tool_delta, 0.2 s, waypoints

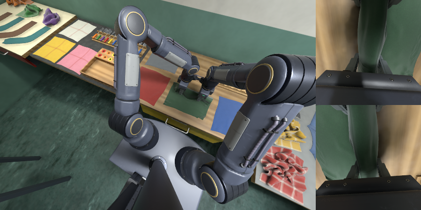R 274 627 337, 0 100 0, 44 0 90, 43. L 164 628 389, 0 100 -1, -44 -1 -90, 48. Base. Head 30 66. Camera 1463, 0 92 40, 100 0 0

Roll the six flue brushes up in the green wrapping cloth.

R500502500500500500499 L500497501500500500498 B500500500
